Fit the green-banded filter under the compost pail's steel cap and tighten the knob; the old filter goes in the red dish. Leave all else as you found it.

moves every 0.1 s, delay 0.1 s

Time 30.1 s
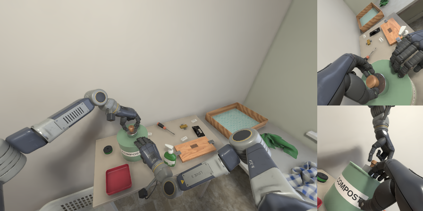C536 R477636344453559566465419547062t515508625i521585625m504586625r488586622l473588609e575587313 L465617364500600500412500453033t515477624i524429625m506429625r490460566l479461560e400573289

Lt500498500i500501500m500502500
L500500500t500496499i499502499m500503499
Lt500499500i500501500m500502500
Lt500495499i499503499m500503499r500500499l500500499
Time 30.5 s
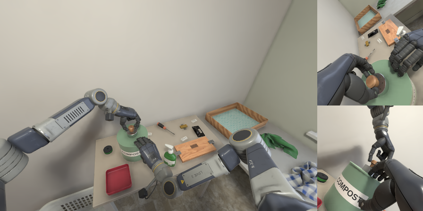C536 R477636344453559566465419547062t515508625i521585625m504586625r488586622l473588609e575587313 L465617364500600500411500454030t515476624i524430625m506430625r490460566l479461560e401573290

Ri499493500 Lt501490498i499505499m500505498r500500497l500500497
L500500500501498500500t501483496i499508498m500507497
Ri500494501 L500500500501496500500t501482495i499508498m500508497r500500497e497496498
L500498500500494500500t501482495m500508498r500500497l501499498
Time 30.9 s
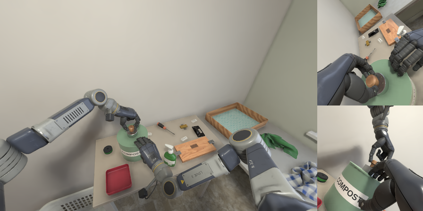C536 R477636344453559566465419547062t515508625i521585625m504586625r488586622l473588609e575587313 L465618364500600501412500452023t515472623i523434624m506433624r490460563l479461557e400572289

L501497500500490500500i499508498m500509497l501499498
Ri500493500 L501497500500479500500t502485496i499507499m500508498r500500497l501499498
L500497500500468500500t502482495i499508499m500509497l500500498e491479494
L500498499500463500500i499508498r500499497l500500498
